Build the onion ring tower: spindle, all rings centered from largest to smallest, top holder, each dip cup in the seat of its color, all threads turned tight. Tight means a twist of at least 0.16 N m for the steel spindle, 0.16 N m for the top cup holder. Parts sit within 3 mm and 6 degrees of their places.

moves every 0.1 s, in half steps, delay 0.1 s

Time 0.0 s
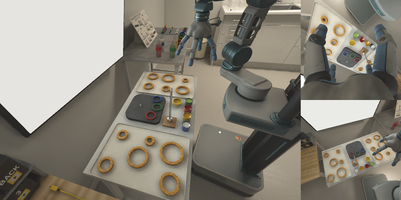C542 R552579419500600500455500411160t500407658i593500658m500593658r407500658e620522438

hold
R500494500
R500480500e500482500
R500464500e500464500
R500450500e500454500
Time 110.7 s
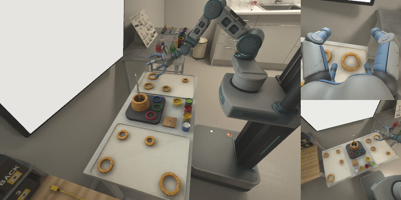C542 R497631492412547509540562567147t500417658i583500658m500583658r417500657e586539475

R470528502
R473536503
R482534502
R493526502500500500500t500505499i495500499m500495499r507500500
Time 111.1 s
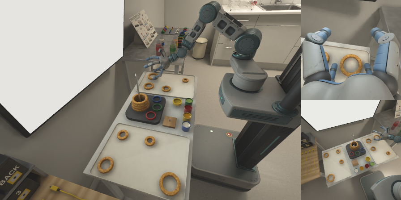C542 R491637492412547509540562567147t500417658i583500658m500583658r416500657e580544476

R498516499t500511499i489500499m500489499r513500500
R500510500t500511500i489500500m500489500r512500500
R500506500t500513500i488500500m500488500r512500500
R502504501t500513500i488500500m500499500r501500500
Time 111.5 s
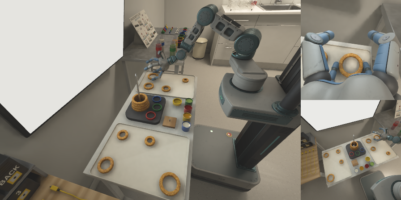C542 R491641492412547509540562567126t500429657i572500658m500574657r427500657e578547477

Rt500511500i488500500m500501500r499500500
R500502500t500499500i499500500m500495501r506500501
Rt500496500i502500500m500493501
R500502500
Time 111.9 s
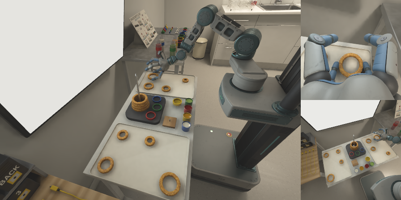C542 R491641492412547509540562567116t500437657i563500658m500573657r428500657e578548477

hold
hold
R500482500
R499462496
R496438482500496500500
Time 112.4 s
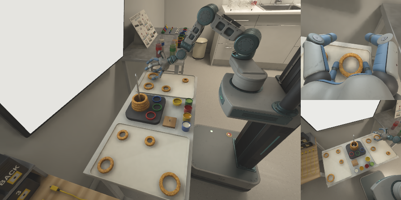C542 R491639492412547509540562567118t500435657i565500658m500572658r428500657e578547477

R489424464500490500500
R484420443500484500500
R480426425500482500500
R479430416500480500500e518454455
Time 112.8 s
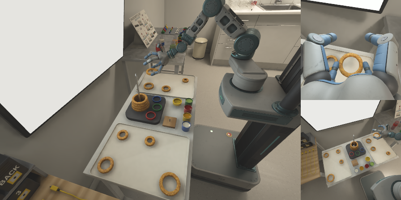C542 R489624483412547502535562570118t500435657i565500658m500572658r428500657e582535472

R479430416500478500500e524460458
R480428419500478500500
R479428416500478500500
R480430414500478500500
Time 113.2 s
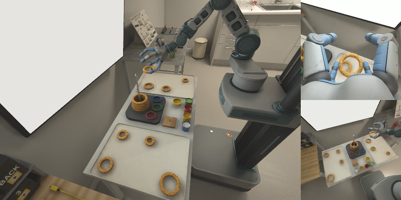C542 R485609465412547489524562575118t500435657i565500658m500572658r428500657e586526462

R481430417498478499500
R480428419498478499500
R478428418500478500500
R478428418500478500500
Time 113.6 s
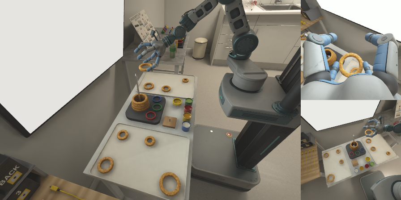C542 R481594447416547475512562577118t500435657i565500658m500572658r428500657e589519455

R480428419500480500500
R480428419500480500500
R479430416499478502500
R477442411499476502500
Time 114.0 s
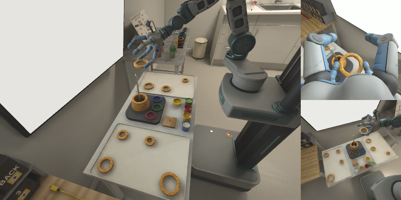C542 R476579429420548463501562578118t500435657i565500658m500572658r428500657e590515450

R477456405500474500500
R481480406500476500500
R484500416500480500500e462514487
R486512438500484500500
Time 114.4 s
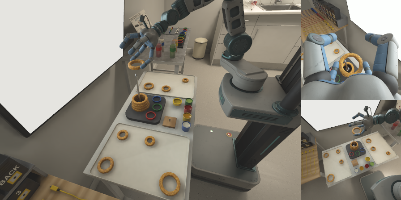C542 R472572410428547450487562577118t500435657i565500658m500572658r428500657e585514446

R493514461500490500500
R496510482
hold
hold
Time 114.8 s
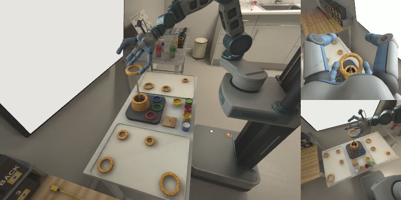C542 R471574402431548446482562577118t500435657i565500658m500572658r428500657e580517444

hold
hold
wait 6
R502518501
R502538501
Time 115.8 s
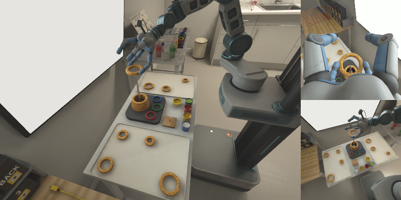C542 R471574402431547446482562576118t500435657i565500658m500572658r428500657e580517444

R502564501
R504584501
R504600501
R502606501
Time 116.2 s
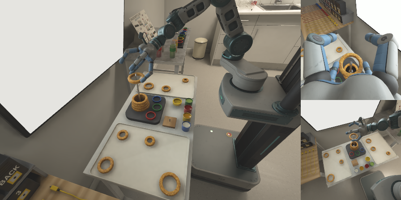C542 R471589402431548446482562576118t500435657i565500658m500572658r428500657e575520445

R500608500
R500604500e456556505
R502588501e460552505
R502568501e467540503
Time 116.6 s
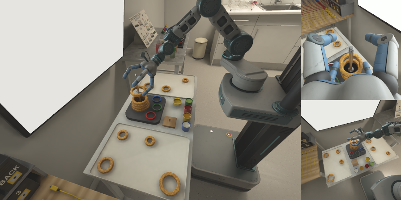C542 R471611402431548445482562576118t500435657i565500658m500572658r428500657e565529446

R500548500500500500500
R500530500
R502512501
hold
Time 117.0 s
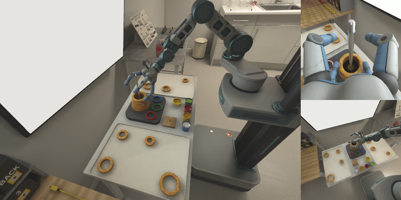C542 R471620403431547445482562576118t500435657i565500658m500572658r428500657e560536446

hold
R500500500
Ri501500500m500495500
Rt500496500i504500500m500498500r503500500
Rt500491500i509500500m500501500r498500500
Rt500490500i510500500m500503500r496500500
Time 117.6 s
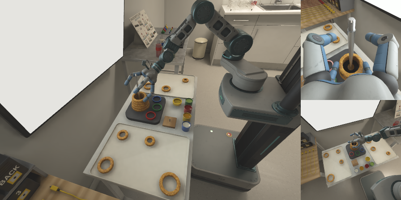C542 R471620403431547445482562576121t500433657i567500658m500573657r428500657e560536447

Rt500493500m500503500r496500500
Rr497500500
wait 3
Rr501500500
hold
hold
R500482500t500494500i506500500m500506500r494500500
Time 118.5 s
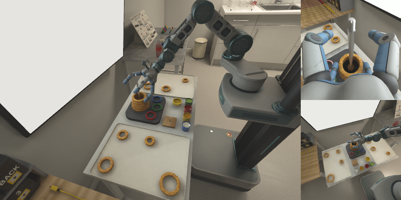C542 R471620403431547445482562576133t500424657i576500658m500576657r424500657e560536446

R498462499498498499500r494500500
R491440495498492499500t500494500i506500500m500506500r494500500
R483424488500484500500m500503500
R478408479500476500500t500499500
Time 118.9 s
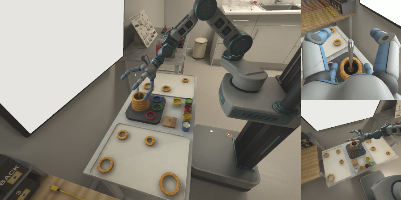C542 R470611402433547442480563575146t500417658i582500658m500582657r418500657e562533447

R477400470500472500500t500501500m500499500r501500500
R481402457500468500500m500499500r501500500
R487412440500464500500i499500500m500499500
R498430423500462500500
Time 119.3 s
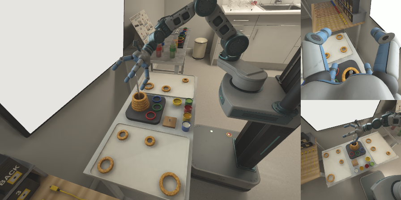C542 R467591394447547430464563569145t500418658i583500658m500582657r418500657e561528447

R509452410499462502500e460514475
R521478399499466502500e460522469
R531500396498468499500m500499500r501500500e465518462
R535518398498472499500t500503501i496500501m500495501r505500501e468516459
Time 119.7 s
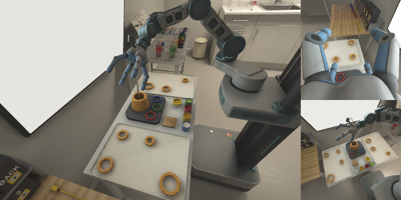C542 R470582374466547419447562558145t500418658i582500658m500582657r418500657e553531442

R536530400500474500500t500501500i501500500m500499500r501500500
R538538405500476500500i500500499
R539542408499474502500i501500500m500500499r500500499
R541548410498474499500i499500500m500501500r499500500
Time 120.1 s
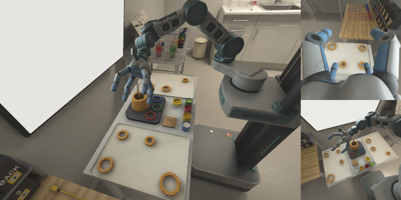C542 R478589354482547414437562547142t500419658i581500658m500580658r420500658e546534433

R542552413498474499500
R542554413500476500500
R541558415500476500500m500499500r501500500
R542560417500474500500t500503501i496500501m500495501r505500501
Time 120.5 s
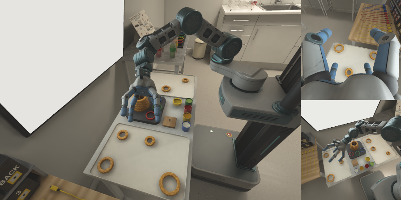C542 R487600335499547412430562534143t500419658i581500658m500581658r419500658e539540422

R542562419500474500500t500501500i501500500m500499500r501500500e469554444
R541562421500476500500t500503501i496500501m500496501r503500501
R543564422500476500500t500499500i502500500m500501500r499500500
R540566423500476500500t500501500i497500500m500497500r503500500
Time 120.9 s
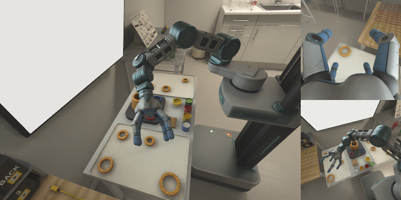C542 R496613318515547413425563520137t500421658i579500658m500578658r422500658e532551410

R542568424500476500500
R539562431500478500500
R534554440500480500500t500499499i502500499m500503499r497500499
R524542456500484500500
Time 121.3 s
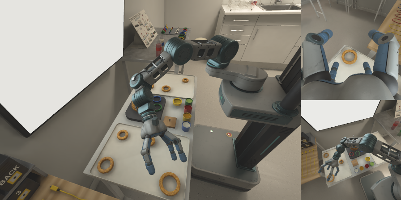C542 R505627303530547417422563507135t500422658i576500658m500576658r424500658e525562396

R517528470500490500500
R510514484
R504504495
hold
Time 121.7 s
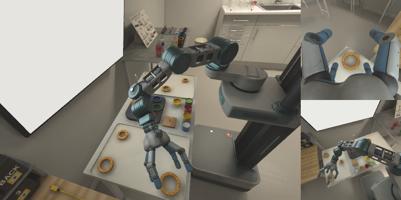C542 R508632297536547419422563502139t500421657i579500657m500579657r421500657e523569388

hold
R503506491
R507516481
R511528474
R511536474499500502500
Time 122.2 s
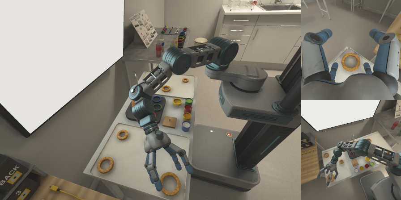C542 R509633295536547419422563502139t500421657i579500657m500579657r421500657e523570387

R509534482
R505526491t500507500i494500500m500493500r507500500
R500516500t500513500i488500500m500487500r513500500
R499510502t500513500i488500500m500487500r513500500
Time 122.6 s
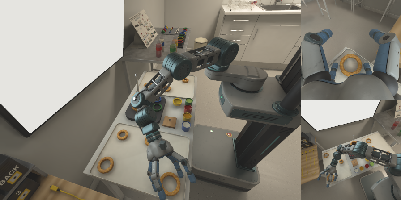C542 R511640291536547419422562502136t500423657i578500657m500577657r423500657e523574383

R500506500t500513500i488500500m500487500r512500500
R500504500t500513500i488500500m500501500r499500500
R500504500t500505500i488500500e502510501
Rt500505500i495500500
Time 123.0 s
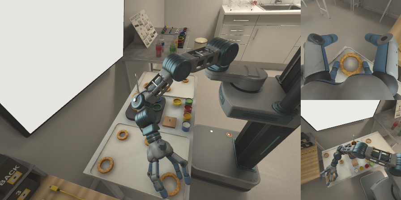C542 R511641292535547419422562502110t500441657i563500658m500569657r431500657e523575383

Ri496500500
Ri497500500m500494501r506500501
hold
Rt500502500i497500500m500493501r507500501
R500492500m500494500r506500500
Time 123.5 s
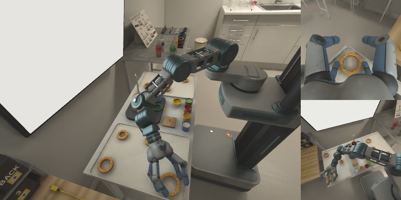C542 R511642291535547419422562502105t500445657i555500658m500569658r431500658e523576383

R499476502m500494500
R497456508500502500500
R492436523500508500500
R486428544500514500500
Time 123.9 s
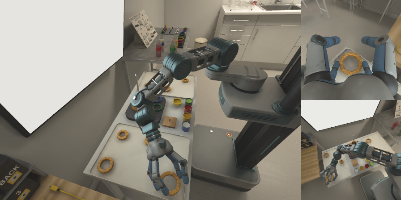C542 R510637292535547419422562502103t500447657i553500658m500569657r431500657e524572384

R478430568500522500500
R472436584500528500500e537432581
R470440589500530500500e542436583
R470440589500530500500e548440581
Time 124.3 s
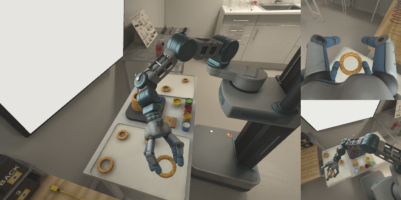C542 R506623304522547415423562514103t500447657i553500658m500569657r431500657e530557398

R468440589500528500500e544438573
R468440589501528498500e544438567
R469440587501530498500e553446566
R472438585500530500500e555446560
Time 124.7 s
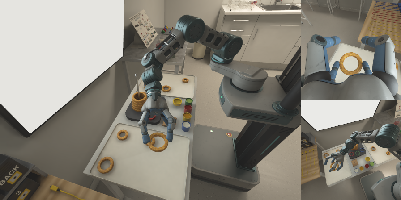C542 R499611323503547412428562531103t500447657i553500658m500569657r431500657e540544414

R471438587500530500500e553446555
R467442586500528500500e553452553
R468436584500528500500e553456549
R471438587500530500500
